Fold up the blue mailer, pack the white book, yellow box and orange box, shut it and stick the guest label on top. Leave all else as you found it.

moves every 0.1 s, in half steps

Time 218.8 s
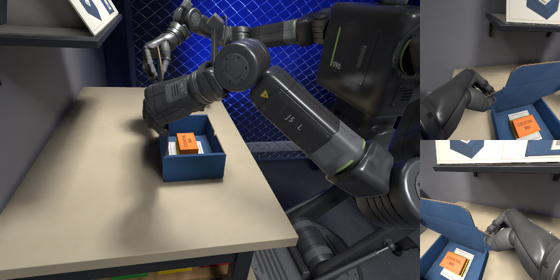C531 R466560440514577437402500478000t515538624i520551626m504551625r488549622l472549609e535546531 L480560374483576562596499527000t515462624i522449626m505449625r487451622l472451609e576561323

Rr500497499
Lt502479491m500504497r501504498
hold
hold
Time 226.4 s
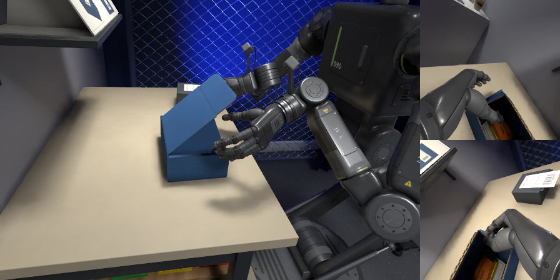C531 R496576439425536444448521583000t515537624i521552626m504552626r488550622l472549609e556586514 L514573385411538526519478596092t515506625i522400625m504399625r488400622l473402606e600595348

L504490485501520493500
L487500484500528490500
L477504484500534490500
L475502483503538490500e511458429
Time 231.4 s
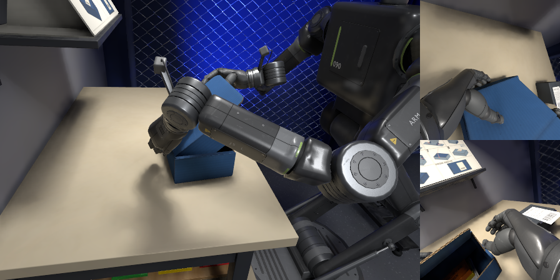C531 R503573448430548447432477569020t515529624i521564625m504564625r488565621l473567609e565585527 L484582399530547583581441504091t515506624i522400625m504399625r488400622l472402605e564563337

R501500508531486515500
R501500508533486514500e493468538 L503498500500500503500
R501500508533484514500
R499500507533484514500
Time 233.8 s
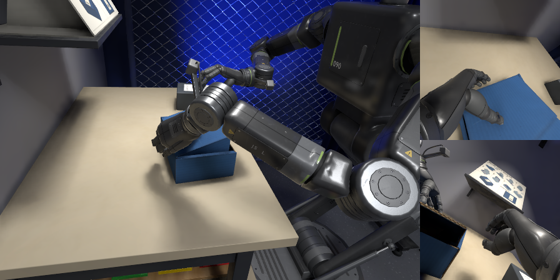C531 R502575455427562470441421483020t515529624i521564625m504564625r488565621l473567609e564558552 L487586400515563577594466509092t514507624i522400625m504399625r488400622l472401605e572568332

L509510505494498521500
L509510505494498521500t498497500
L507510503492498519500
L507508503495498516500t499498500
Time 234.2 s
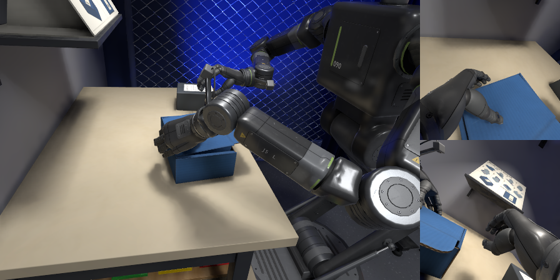C531 R502575455427562470441421483020t515529624i521564625m504564625r488565621l473567609e564558552 L489588400505568573597479512091t514506624i522400625m504399625r488400622l472401605e576571331

L503504503497498510500
Lt500498500
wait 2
L502500501
Lt500498501
R500498497
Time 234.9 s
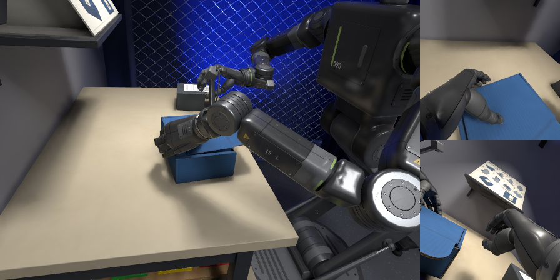C531 R502575455427562470441421483020t515529624i521564625m504564625r488565621l473567609e564558552 L489588400503568573598482512091t515506624i522400625m504399625r488400622l472401605e578572330

hold
hold
hold
Rt500507500i500496500m500496501r499496501l500494500
Rt499508500l499495500 Lt499499500
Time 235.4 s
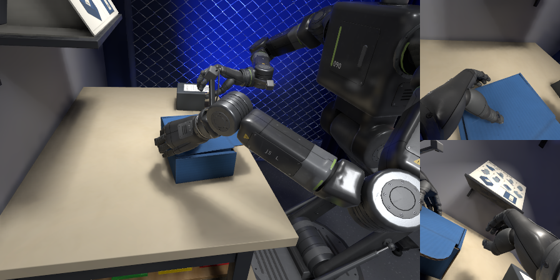C531 R502575455427562470441421483019t515530624i521564625m504564625r488564622l473566609e564559552 L489588400503568573598482512091t515506625i522400625m504399625r488400622l472401605e578572330

Rt499508500i500496500m500496500r499496501l499495500
Rt500506500i500496500m500495500r500495500l500495500
Ri500496500m500495500r501495499l501495500
Ri500496500m500495500r501495499 Lt499499500
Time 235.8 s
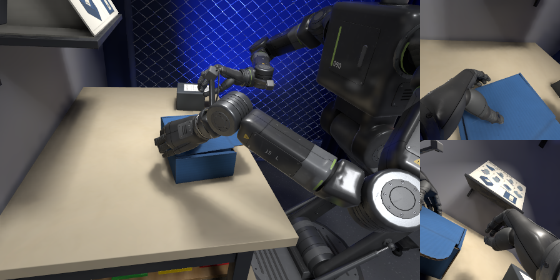C531 R502575455427562470441421483004t515539625i521558626m504558626r487558622l472559609e564558552 L489588400503568573598482512091t515506624i522400625m504399625r488400622l472401605e578572330

Ri500496500
hold
hold
Lt499500500
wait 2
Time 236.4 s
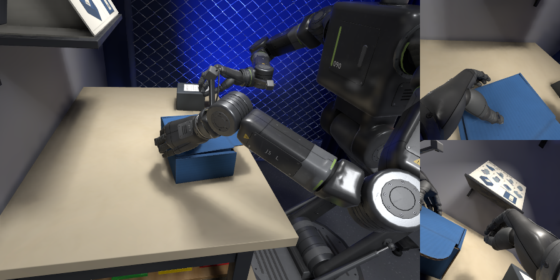C531 R502575455427562470441421483000t515539625i521555626m504555626r488555621l473557609e564558552 L489588401503568573598482512092t515507624i522400625m504399625r488400622l472401605e578572330

R522498464500500503500
R545498426499500504500 L503498500500498500500
R557498404e471586415 L504498498501498498500
R557496404499498502500e474578407 L505498497
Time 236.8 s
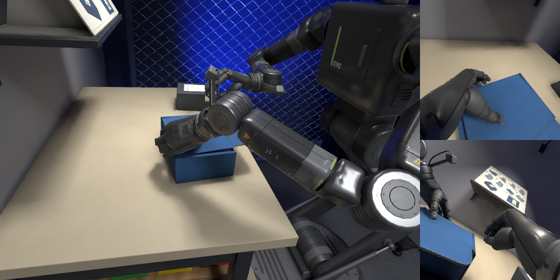C531 R509575443426560469442420483000t515539625i521555626m504555626r488555621l473557609e560570542 L489588401503568573597482513092t515506624i522400625m504399625r488400622l472401605e578572330

R557494407e480572401 L504498498500500497500
R557494410e489568396 L503496500
R558494413501498498500e494562393 L503496500t500500501
R555494419e500552398 L506496499501498498500e501494493
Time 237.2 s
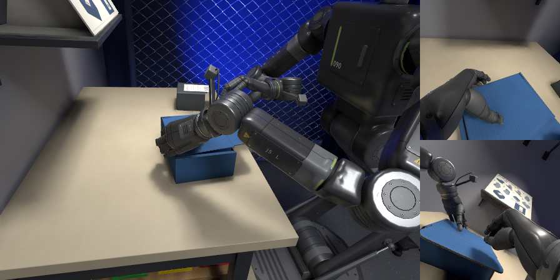C531 R520574425426560469442420483000t515539625i521555626m504555626r488555621l473557609e557584520 L489588400504568573597480513092t515506624i522400625m504399625r488400622l472401605e578571330

R548504431501498498500e507540415
R538514446501498498500 L504496501501498498500
R526530467 L504498501
R516538487 L504498501500500497500
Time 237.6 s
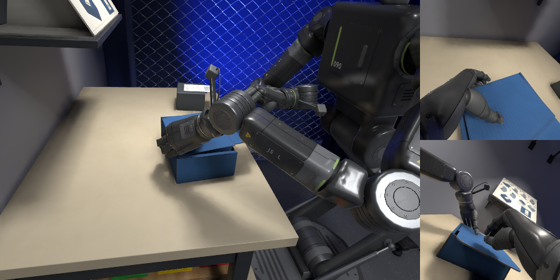C531 R528577413427561469442421481000t515539625i521555626m504555626r488555621l473557609e560591507 L490588400504567574597479514091t515506624i522400625m504399625r488400622l472401605e578571329

R510542498499498502500
R506540502497500503500e510502516
R503540503498500506500t500499500
R502540501497500507500t499497500
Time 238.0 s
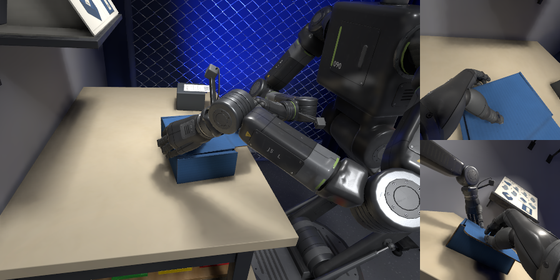C531 R529586412426559468444419482000t515541624i521555626m504555626r488555621l473557609e563592509 L490588400505568573597478514091t515506624i522400625m504399625r488400622l472400605e578571329

R497542500498500509500t499495501 Ll500498499
R493542499497500510500t499492502
R488544498497500513500t499486504
R484544497496500515500t499482504
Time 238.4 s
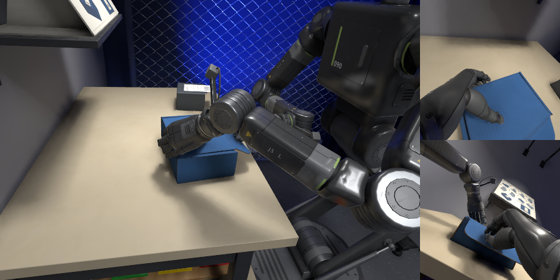C531 R529593412421552466451414484000t515544623i521556626m504555626r488555621l473557609e565592511 L491588400505568573597478514091t515506624i522400625m504399625r488400622l472399604e578571329

R488532498t499478505
R494514501499500504500t499478505e493498499 Ll500501501
R505486504498500506500t499477504
R513464506498502512500t498481503
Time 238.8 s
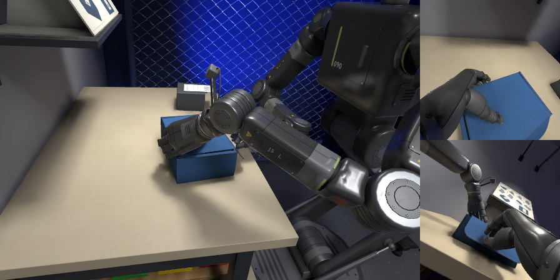C531 R528595412419546465456411486007t516532627i521555626m504555626r488555621l473557609e564592511 L491588400505568574597478514091t515506624i522400625m504399625r488400622l472399604e578571329

R528458510496502517500t498492500 Ll499501501
R539464516494504523500t496501499
R542482518493504528500t495506499
R541498515490504531500t496514497
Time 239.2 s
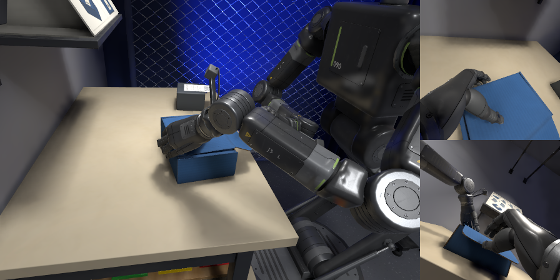C531 R536588415411529465472404491012t511528627i521555626m504555626r488555621l473557609e568594511 L490588400505568574597478514091t515506624i522400625m504399625r488400622l472401605e578571329

R528514510491504534500t501514497e503504490 Ll500499499
R515522504491502534500t504510498
R503514503492500522500
Ll500497499
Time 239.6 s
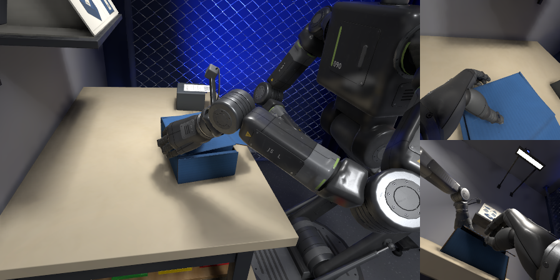C531 R539591416407510465491400497000t514539624i521555626m504555626r488555621l473557609e568594509 L490588400505568574597478514092t515507624i522400625m504399625r488400622l473403606e578571329

Rt501500500
Ll500496498
Ll500499500
R500500500
hold
R499500502
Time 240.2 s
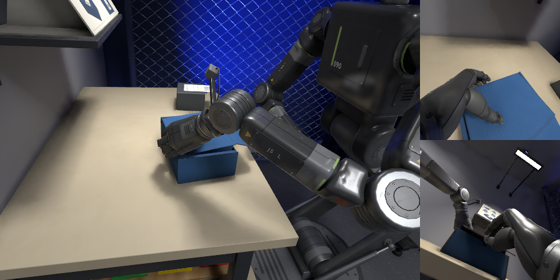C531 R538591416407510465490401497000t515540624i521555626m504555626r488555621l473557609e568594509 L490588400505568574596478514092t515507624i522400625m504399625r488400622l472399604e578571329

R495498503500498503500
R492498504500496503500
R492500504499496502500
R492500501499498502500
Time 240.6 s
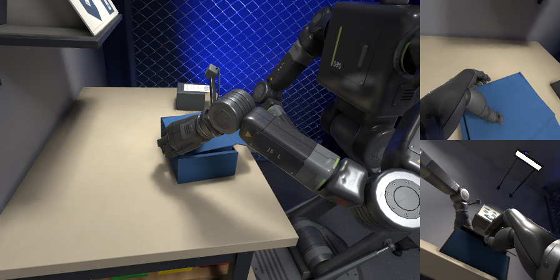C531 R537591416408509463492400497000t515540624i521555626m504555626r488555621l473557609e566593510 L490588400505568574596478514092t515507624i522400625m504399625r488400622l472399604e578571329

R491500498
R490498497
R490500497 Lt499500500
R490500497
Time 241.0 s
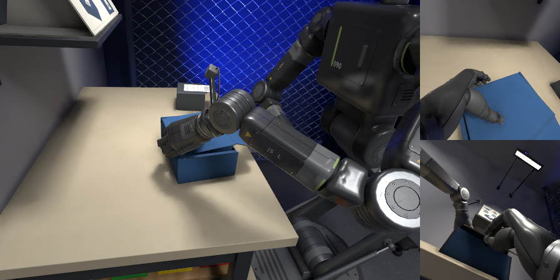C531 R535591415408508463492400497000t515540624i521555626m504555626r488555621l473557609e565593509 L490588400505568574596478514092t515507624i522400625m504399625r488400622l472399604e578571329

R490500497
R491506498 L502496501503498497500
R491514498499500502500t501500500m500499500 L503494500505498491500
R491520498m501499499 L501492498507498488500
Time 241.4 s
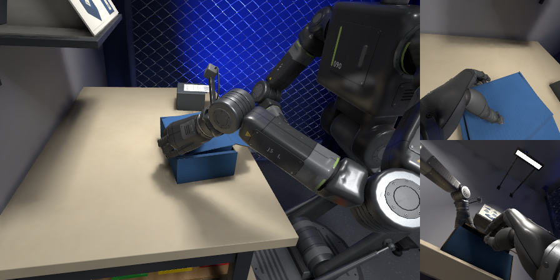C531 R533592415408508463493400497001t515539624i521555626m504555626r488555621l473557609e565593508 L491587400506566575596475514092t514506624i522400625m504399625r488400622l472399604e578570329

R491520498500500503500t502500500i500499499m501498499 L500492497506498487500t501500500
R490512497499500504500 L500490497506500487500l500501501
R485502496t501501500i500498499m500497499 L497490497506502487500m499501500
R484496495497500503500t500503500i500499500 L496490499506502487500
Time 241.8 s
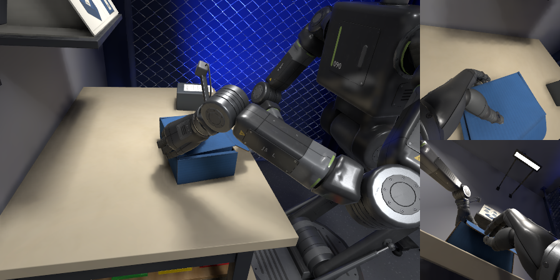C531 R531595414407505463495400498001t516537625i521554625m505554625r488555621l473557609e565593507 L490586399512562578593465513092t515506624i522400625m504398625r488398621l472399604e575569330

R481494495499500504500t500505499m499498500 L497490500506500487500m500502500r500502500
R479488494498500506500 L497490500507500485500m500503500l499501501
R478480492498500506500 L497490500508500483500
R478478492 L496490502508500483500m500504500r500504501
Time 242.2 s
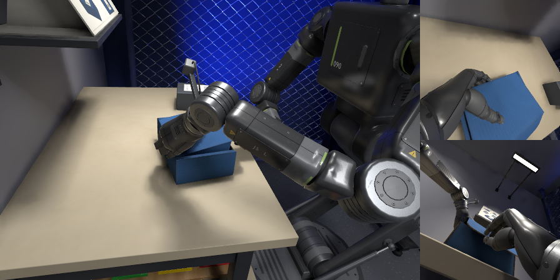C531 R528593413407502463499400499002t515537625i521553625m503554625r488555621l473557609e563593505 L489584398518557580589456511093t515506624i522400625m504397625r487396621l472400605e572567331

R477478494499500504500t500504498i500501500m501501500 L497490503508500483500m500505500
R477478494t501506498 L497492503508500483500m500506500r500506502
R477476494t501508497m501501501 L497490503508498483500r500507502
R478476492t501509497 L497490503507498485500m501506501r501508502
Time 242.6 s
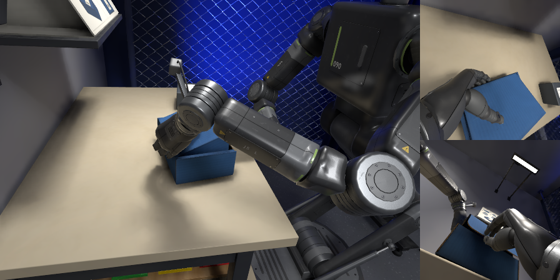C531 R524589412407500463501400499001t515539624i521554625m504555625r488555621l473557609e561592505 L488582398524550583583446509092t515506624i522400625m504399625r487396621l472400605e569565333

R478476492 L499492502508498486500
R481478492501500496500m500498500 L499492502506498489500r501508501l500499500
R481482492501498493500 L499494502505498491500r501508501
R481484495502498491500 L499492502503498493500
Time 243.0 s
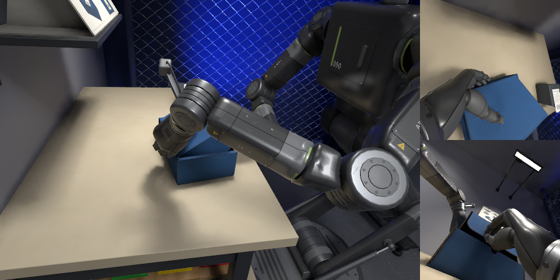C531 R520586410407502463498400499000t515544623i521555625m504555626r488555621l473557609e558590505 L487581398526545586579439508090t515506624i522400625m504402626r488399621l472400605e567564334

R483486496502500491500t499492503i500499500m499500499e486490501 L500494503503498493500r500507501
R488490498502500494500t499489503 Lm500501500
R496494499t500488503 Lm499500500
Rt500488503 Lm499499500
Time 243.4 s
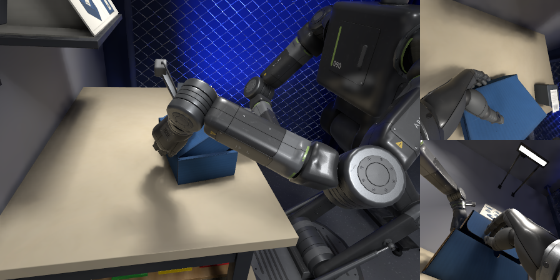C531 R517584409408507462494400498002t515537625i521554625m504554625r488555621l473557609e557589505 L486581398527542586577436507090t515506624i522400625m504403626r488399621l472401605e566564335

Rt500492502 Lm500498500
Rt501498501m500500501 Lm500498500
Rt501506499 L502498501m500498500
R499498502501496496500t502512497 L503500503497500503500
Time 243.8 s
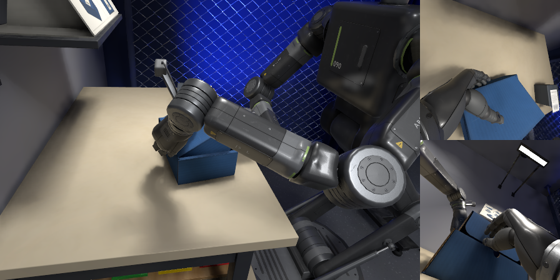C531 R517584409408507462494400498006t515533626i521554625m503555625r488555621l473557609e557589505 L486581398527542586577436507091t515506624i522400625m504401626r487400621l472401605e566564335

R499498504503488487500t501513496 L507502503494500511500
R498498506505482478500t500510496 L512504502492500517500
R498498509506478477500m501499499 L513504503491500518500r500505501
R499496507506482477500t500499500 L512506504492500517500r500504501
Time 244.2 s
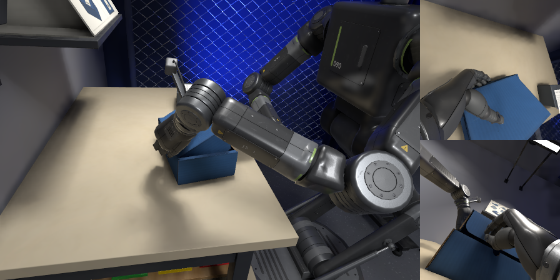C531 R517585410414519453482402493000t515544623i521555625m504554625r488555621l473557609e555586512 L487582398522549584583445510091t515506624i522400625m504400626r488401622l472401605e569565333

R502496504508490478500t500496501m501500500 L510506503492500514500
R504496501509496476500t500496502m501501501 L510506503493500512500
R504494501509500476500t500497501m500502502 L510506503493500512500t499500500r499503501
R504494501506500479500m500504503r499502501 L509508505494500513500r499502501
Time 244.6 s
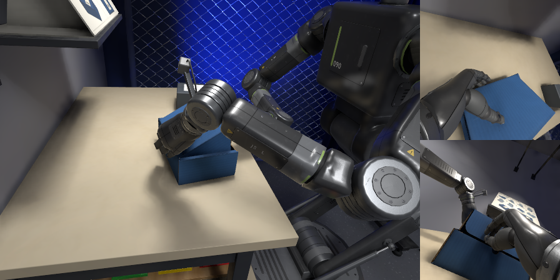C531 R518585410421536451466407487000t515540624i521554625m505552624r488554621l473557609e555584516 L488583398517555581588454513092t517507624i522400625m504400626r488402622l472401605e572567331

R506494502505500484500m498505503r499503502e493496502 L511510506493498515500
R505494504506500487500m498507503r498503502 L511510506492498514500t497499500r499501500
R505494504506500487500m498508503r499503502 L511510506492498514500t497499500r499500500
R509490505506500487500 L509512508492498514500t496499500
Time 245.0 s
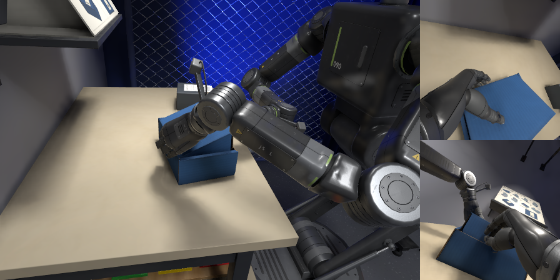C531 R519585411425547453456412483000t515540624i521554625m503554626r486555622l473557609e554584516 L489584398511560579592463516092t517507624i522400625m504400626r488402622l472401605e575569330

R517488508507500485500m499507502r501502500 L509514508492498514500r499499500
R522484510507500482500m501504501r501500499 L509512508492498517500
R525484510507500482500m501498498r501498499 L509510505492498517500r499500499
R522486508506500487500m501495498 L509508505492498517500r500499499
